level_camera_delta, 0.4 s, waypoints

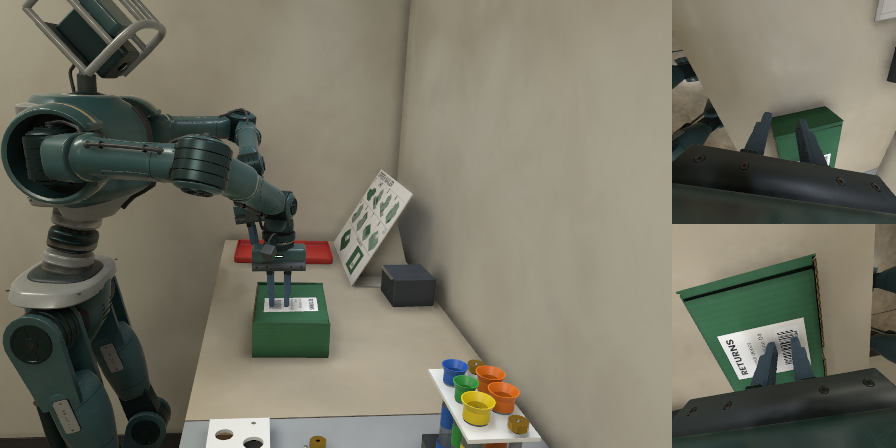R -99 466 1154, 3 100 0, -100 3 -9, 20. L -153 416 1358, 21 97 -9, 94 -23 -26, 35. Base. Camera 1403, 1 24 97, 100 -5 0

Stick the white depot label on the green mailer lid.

R500478496500500501500 L501501501 B500500500
